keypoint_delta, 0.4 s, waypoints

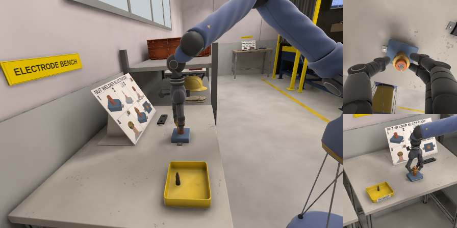R 13 344 724, 0 100 0, -6 0 100, 48, tips 0 -36 177, 15 34 178, -15 34 178. Base. Camera 425, -3 38 92, 100 8 0

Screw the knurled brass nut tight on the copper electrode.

R501500500536500509460500491t500500500i500500500m500501500 B500500500
